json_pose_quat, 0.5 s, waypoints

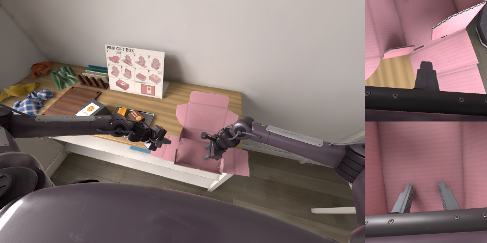R 411 -55 877, 0 31 -95, 100 0 0, 46. L 410 153 923, 30 -50 -81, -78 36 -51, 0. Base. Head 12 55. Camera 122 16 1553, 56 12 -82, 21 -98 0
{"right": {"position": [0.411, -0.055, 0.877], "rotation": [0.111, -0.698, -0.699, -0.111], "gripper": 0.046}, "left": {"position": [0.410, 0.153, 0.923], "rotation": [0.003, -0.474, 0.826, -0.306], "gripper": 0.000}, "base": [0.000, 0.000, 0.000], "head": [0.210, 0.959]}

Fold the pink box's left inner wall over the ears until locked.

{"right": {"position": [0.411, -0.056, 0.868], "rotation": [0.110, -0.698, -0.699, -0.109]}, "left": {"position": [0.383, 0.173, 0.926], "rotation": [0.095, -0.323, 0.891, -0.305]}}
